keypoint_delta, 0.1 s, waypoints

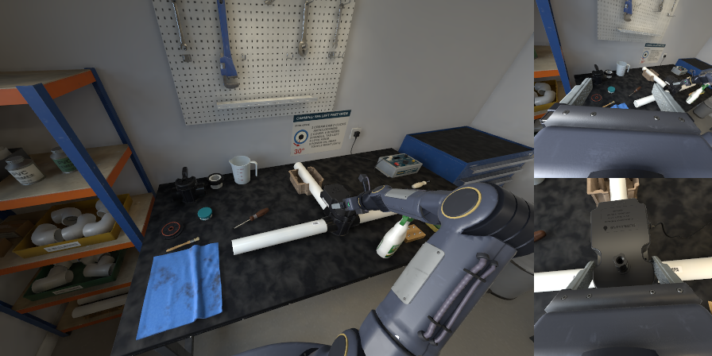R 345 586 583, -17 75 64, 97 0 26, 101. L -424 240 135, 27 19 95, 96 -10 -25, 110. Base. Camera 744, 0 60 80, 100 0 0

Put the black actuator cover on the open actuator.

R500501499491498499509498504 L500500501 B500500500
